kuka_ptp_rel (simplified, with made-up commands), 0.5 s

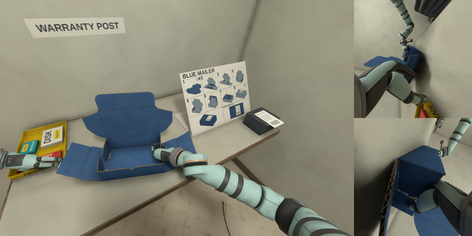R joints 39 32 -42 109 23 -43 -26, 559 -29 47, 90 0 -43, 4 100 7, 0, tips 13 32 104, 20 41 105, 3 43 105. L joints 35 65 -20 74 151 -87 -84, 529 359 50, 40 -31 -86, 14 95 -28, 55, tips 13 -6 104, 17 -73 106, 3 -73 105. Torso joints 208. Base. Head -10 30. Camera 166 -14 521, 76 -16 -63, -18 -98 3

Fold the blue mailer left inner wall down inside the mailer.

R: PTP_REL {A1 0.11, A2 -0.03, A3 0.08, A4 0.30, A5 0.12, A6 -0.42, A7 0.10}
R: SET_thumb({thumb_x -2.8, thumb_y -0.8, thumb_z 0.8})
R: SET_index({index_x 0.5, index_y 1.3, index_z 0.4})
L: PTP_REL {A1 -0.96, A2 -6.48, A3 1.35, A4 3.76, A5 -5.31, A6 3.23, A7 1.80}
L: GRIP(54.9)
SET_torso({t1 -1.1})
